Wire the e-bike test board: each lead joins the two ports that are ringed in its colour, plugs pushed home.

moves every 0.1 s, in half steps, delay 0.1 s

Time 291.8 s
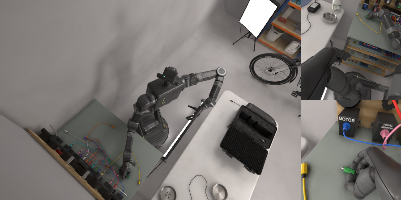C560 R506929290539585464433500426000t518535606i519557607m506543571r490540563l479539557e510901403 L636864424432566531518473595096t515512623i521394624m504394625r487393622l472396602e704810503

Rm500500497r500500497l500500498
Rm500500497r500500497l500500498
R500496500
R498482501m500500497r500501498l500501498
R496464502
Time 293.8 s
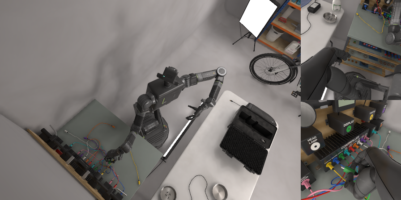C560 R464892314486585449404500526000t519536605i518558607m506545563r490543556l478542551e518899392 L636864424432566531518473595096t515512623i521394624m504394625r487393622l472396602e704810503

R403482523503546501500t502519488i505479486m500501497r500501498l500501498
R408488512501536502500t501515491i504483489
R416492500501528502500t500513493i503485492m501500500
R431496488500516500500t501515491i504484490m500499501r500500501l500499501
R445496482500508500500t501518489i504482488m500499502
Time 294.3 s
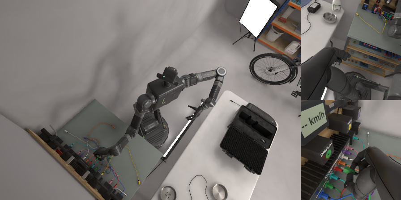C560 R440889319469585457419500558002t519535606i518557607m506546560r490544554l478543549e509891382 L636864424432566531517473595096t515512623i521394624m504394625r487393622l472396602e704810503

R461498478t502522486i505479484
R473498480i505479485l501500501
Rt502517490i504483488m500501499l501500500
R498498496t501513493i503486491
Rm500501500
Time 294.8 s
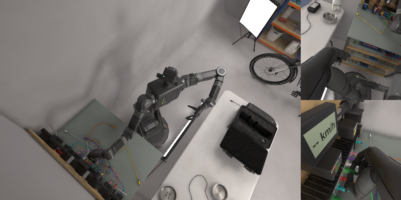C560 R429889315468585458421500561001t518535606i518557607m506545562r490544555l478542550e504886377 L636864424432566531517473595096t515512623i521394624m504394625r487393622l472396602e704810503

Rm500499501
hold
hold
R499498498505502496500
R498498496510502493500
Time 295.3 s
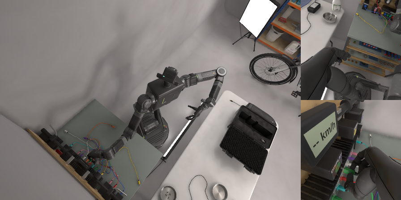C560 R430889315468585458421500561001t518535606i519557607m506545562r490544555l478542550e504886377 L636864424432566531518473595096t515512623i521394624m504394625r487393622l472396602e704810503

R497496495508502494500
R497496495
R497498495
R496496495
R496498495
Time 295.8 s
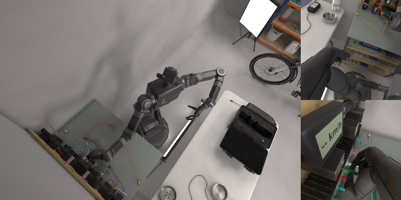C560 R429889313471588463422500562001t518535606i519557607m506545562r490544555l478542550e503883374 L636864424432566531518473595096t515512623i521394624m504394625r487393622l472396602e704810503

R497496495
R497496495
R497496495t502517490i504483488l500500501
Rt503520488i505480486
Rt503523485i505478483
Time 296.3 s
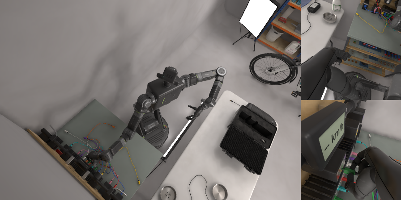C560 R428889313471588463422500562001t517535606i518557607m506545562r490544555l478542550e502882373 L636864425432566531518473595096t515512623i521394624m504394625r487393622l472396602e704810503

Rt504526483i506476481
Rt505528480i507474478
Rt505529478i507473476
R499496494499502503500
R499494494495508504500
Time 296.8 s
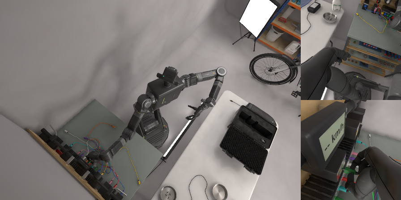C560 R428889313470588463422500562001t517536606i518558607m506545562r490544555l478542551e502882373 L636864424432566531518473595096t515512623i521394624m504394625r487393622l472396602e704810503

R499492489494510505500
R495490485494510505500
R492490482497510504500
R491490480499508503500
R492490479t508526480i508471475
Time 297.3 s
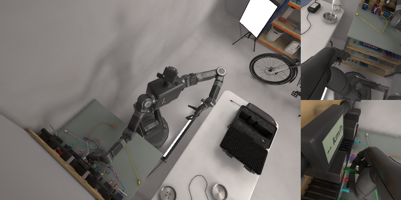C560 R427889311465586463428500569000t514537605i518559608m506545562r490544555l478542551e503881371 L636864425432566531518474595096t515512623i521394624m504394625r487393622l472396602e704810503

R492490479498502501500t508527478i508469475
R491490480
R491490480
hold
hold
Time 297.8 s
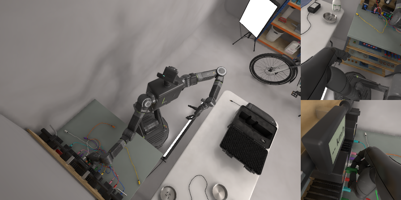C560 R427888310464586464430500571000t512540604i518562608m506545562r490544555l478542551e503878369 L636864425432566531518474595096t515512623i521394624m504394625r487393622l472396602e704810503

R491490485499498503500
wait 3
R491492485
R490494483499496503500
hold
R489496485t510525481
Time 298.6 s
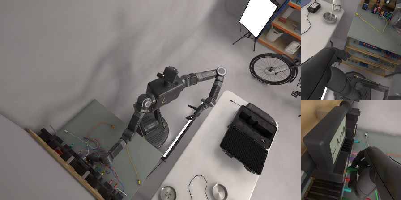C560 R427888310464586464430500571000t512540603i518562608m506545562r490544555l478542551e503878369 L637864425432566531518474595096t515512623i521394624m504394625r487393622l472396602e704810503

hold
hold
R489496485500496500500
hold
R490494483
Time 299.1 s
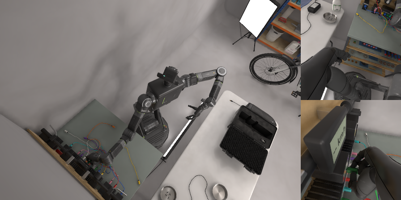C560 R427888310464586464429500570000t512540604i518562608m506545562r490544555l478542551e502878369 L637864425432566531518474595096t515512623i521394624m504394625r487393622l472396602e704810503

hold
R491492480
hold
R491490480
R491488480e488490497
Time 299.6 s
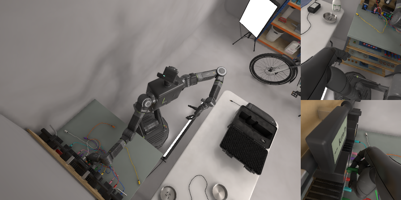C560 R427888310464586464429500570000t512541603i518563608m506545562r490544555l478542551e502878369 L636864425432566531518474595096t515512623i521394624m504394625r487393622l472396602e704810503

hold
R492486482
R492486482499496503500
hold
hold
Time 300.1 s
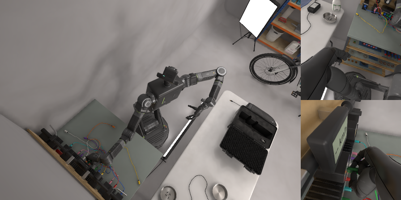C560 R427888309465586464429500570000t511541603i518563609m506545562r490544555l478542551e501878369 L636864425432566531518474595096t515512623i521394624m504394625r487393622l472396602e704810503

R496490491t510523482i508467475m500500501r500500501
R502494499t509515490i506473483m500499503r500499502l500499501
R503496501t507501498i502489494m500499506r500499504l501498505
R503496501t505490504i500501499m500498508r500497509
R504496500t505489502i500503499m500499508l501498507
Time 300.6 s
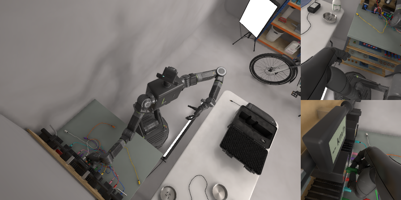C560 R427888310464586463428500570000t514538604i518562608m506544567r490542558l478540554e502880371 L636864424432566531517473595096t515512623i521394624m504394625r487393622l472396602e703810503

R507496501t503489502m500500506r500498507
R512492507t501495500i500502499m500501504
R515488517t500499500
R520482528t499501500
R521480536t499501500i500499501
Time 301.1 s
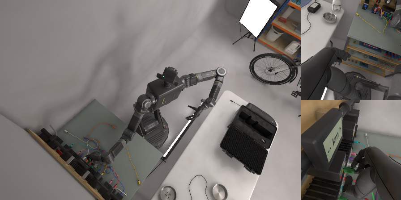C560 R429887312464586463428500569011t518528607i518566607m506544574r490540567l479539559e503881372 L636864424432566531517473595096t515512623i521394624m504394625r487393622l472396602e703810503

R523480540r500500499
R522482538
R515488526i500499500
hold
hold
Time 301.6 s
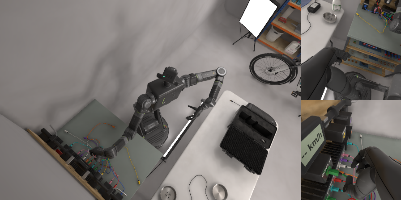C560 R434883320464586463428500569010t517529607i518565608m506544574r490540566l479539559e505886376 L636864424432566531518473595096t515512623i521394624m504394625r487393622l472396602e704810503

hold
hold
hold
R502496499
hold
hold
